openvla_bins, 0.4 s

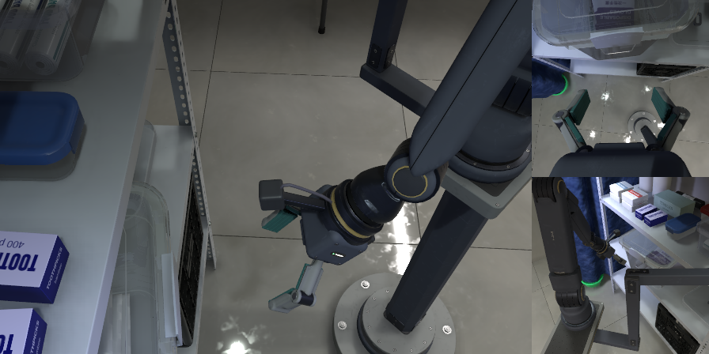R 8 108 645, -59 51 63, -8 -81 58, 96. Camera 905, 1 -59 -81

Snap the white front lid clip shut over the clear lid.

done
